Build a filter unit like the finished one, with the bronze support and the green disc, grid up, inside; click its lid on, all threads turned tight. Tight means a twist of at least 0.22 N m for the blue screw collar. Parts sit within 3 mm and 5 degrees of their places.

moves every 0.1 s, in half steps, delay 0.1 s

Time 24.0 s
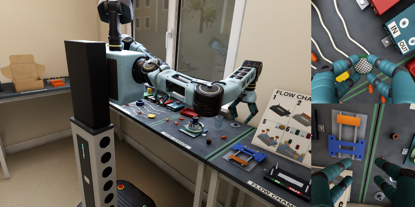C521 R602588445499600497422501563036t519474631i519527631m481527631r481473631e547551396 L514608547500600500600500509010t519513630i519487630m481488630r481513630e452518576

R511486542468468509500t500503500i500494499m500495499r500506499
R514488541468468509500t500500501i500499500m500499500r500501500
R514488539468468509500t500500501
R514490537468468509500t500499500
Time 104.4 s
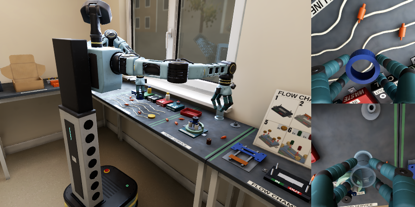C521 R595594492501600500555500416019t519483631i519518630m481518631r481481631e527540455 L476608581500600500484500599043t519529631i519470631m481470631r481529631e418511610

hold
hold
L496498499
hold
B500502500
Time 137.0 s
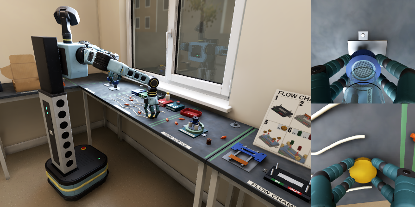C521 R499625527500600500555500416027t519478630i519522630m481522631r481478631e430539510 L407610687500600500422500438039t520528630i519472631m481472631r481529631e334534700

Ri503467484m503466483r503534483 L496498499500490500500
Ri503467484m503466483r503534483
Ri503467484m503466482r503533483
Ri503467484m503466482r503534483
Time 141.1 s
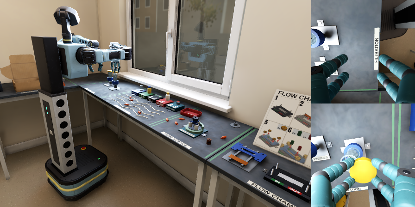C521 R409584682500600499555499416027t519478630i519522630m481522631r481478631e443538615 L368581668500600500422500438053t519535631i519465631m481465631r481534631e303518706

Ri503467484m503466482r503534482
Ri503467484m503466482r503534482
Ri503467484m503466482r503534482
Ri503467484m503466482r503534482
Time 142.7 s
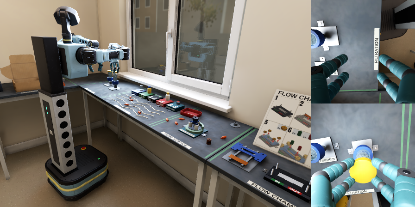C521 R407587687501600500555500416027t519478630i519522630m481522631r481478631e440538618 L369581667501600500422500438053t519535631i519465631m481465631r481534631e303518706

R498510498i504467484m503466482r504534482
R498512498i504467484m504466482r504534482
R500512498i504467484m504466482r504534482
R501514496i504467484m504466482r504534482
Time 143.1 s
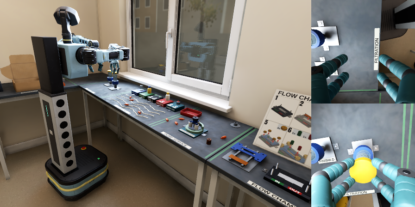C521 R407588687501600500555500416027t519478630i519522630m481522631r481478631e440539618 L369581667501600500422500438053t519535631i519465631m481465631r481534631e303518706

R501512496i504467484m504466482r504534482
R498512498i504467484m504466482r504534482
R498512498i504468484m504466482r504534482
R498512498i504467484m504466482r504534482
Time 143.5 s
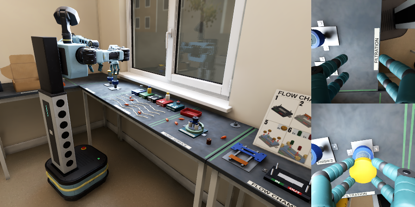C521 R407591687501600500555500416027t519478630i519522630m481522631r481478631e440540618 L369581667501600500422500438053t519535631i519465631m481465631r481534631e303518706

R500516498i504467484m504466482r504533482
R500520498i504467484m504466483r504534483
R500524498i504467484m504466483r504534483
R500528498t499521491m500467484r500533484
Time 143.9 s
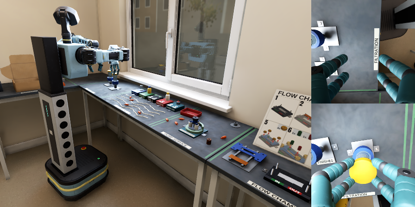C521 R407591687501600501555500416027t519478630i519522630m481522630r481478630e440540618 L369581667501600500422500438053t519535631i519465631m481465631r481534631e303518706

R500530498
R500528498
R500532498
R500536498
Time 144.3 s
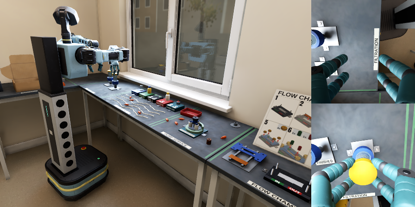C521 R407592687501600501555500417026t520479630i519522630m481521630r481478630e440541618 L369581667501600500422500438053t519535631i519465631m481465631r481534631e303518706

R502500500
hold
R500500500
hold
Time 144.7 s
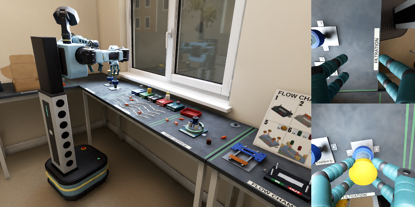C521 R407592687501600500555499417026t520479629i519522630m481522630r481478630e440541618 L369581667501600500422500438053t519535631i519465631m481465631r481534631e303518706

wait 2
R500498498
R500494498
hold
R500494498
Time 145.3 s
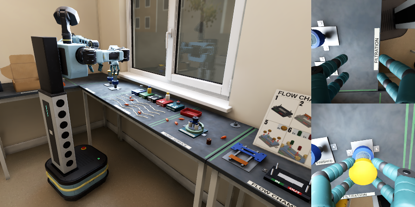C521 R407592687501600500555499417026t520479629i519522630m481522630r481478630e440541618 L369581667501600500422500438053t519535631i519465631m481465631r481534631e303518706

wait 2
Rt499510497i500482494m500483494r500517494
R500496498502500502500t500501500i500501500m500501500r500501500
Rt500498500i500502500m500502500r500498500
R500498498t500496500i500504500m500504500r500496500
Rt499494500i500505500m500505500r500495500
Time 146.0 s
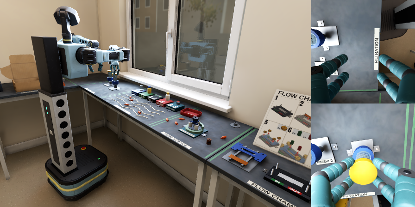C521 R407592687500600500555500417030t520478630i519524631m481524631r481476631e440541618 L369581667501600500422500438053t519535631i519465631m481465631r481534631e303518706

R500494498t499497500i500502500m500502500r500498500
R500476498t499486501i500513500m500514500r500487500
R502454490t499484501i500515500m500515500r500484500
R511444457
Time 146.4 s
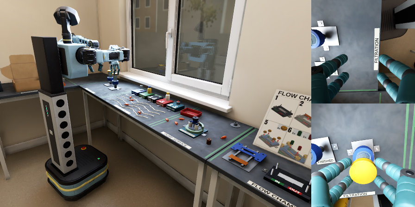C521 R407591687500600500555500417042t519471630i519529631m481529631r481471631e440540618 L369581667501600500422500438053t519535631i519465631m481465631r481534631e303518706

R523448419r500492500
R535462384
R542476367
R542490361
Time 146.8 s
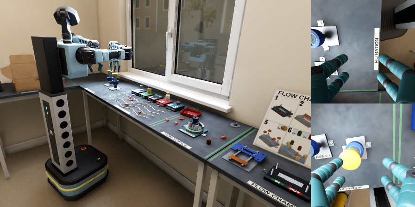C521 R410582677500600501555501417068t519458631i519542631m481542631r481458631e448537610 L369581667501600500422500438053t519535631i519465631m481465631r481534631e303518706

R540498365
R533502382
R525504405
R516502440
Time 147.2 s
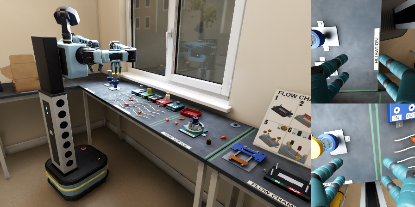C521 R417581655500600502555502417069t519457631i519542631m481542631r481457631e458538590 L369581667501600500422500438053t519535631i519465631m481465631r481534631e303518706

R507502469
hold
hold
hold
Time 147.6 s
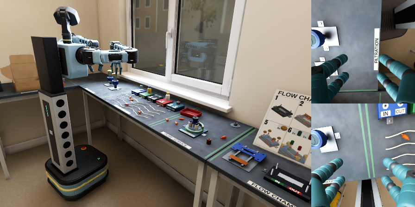C521 R419581647499600501555501417069t519457631i519542631m481542631r481457631e460539583 L369581667501600500422500438053t519535631i519465631m481465631r481534631e303518706

L498500498
hold
hold
R498500500
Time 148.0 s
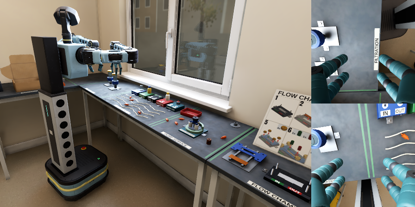C521 R419581647499600500555501417069t519457631i519542631m481542631r481457631e460539584 L369581667501600500422500438053t519535631i519465631m481465631r481534631e303518706

hold
hold
hold
hold
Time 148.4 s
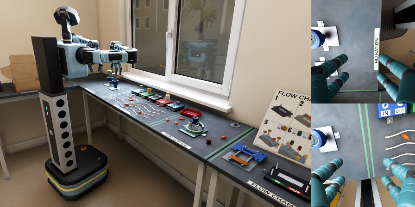C521 R419581647499600500555501417069t519457631i519542631m481542631r481457631e460539584 L369581667500600500422500438053t519535631i519465631m481465631r481534631e303518706

done
